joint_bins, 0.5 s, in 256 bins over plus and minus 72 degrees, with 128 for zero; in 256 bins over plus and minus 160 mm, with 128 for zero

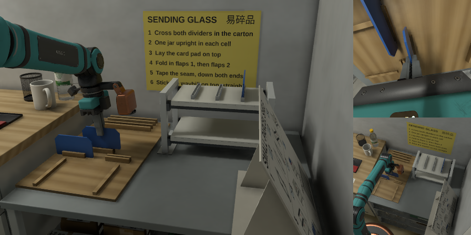R joints -27 4 104 -6 73 94, 628 262 84, 4 -9 -99, 91 42 0, 3. Base. Camera 33 -552 509, 71 60 -36, 64 -77 -2

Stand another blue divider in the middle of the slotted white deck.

128 128 127 128 130 128 0 128 128 128
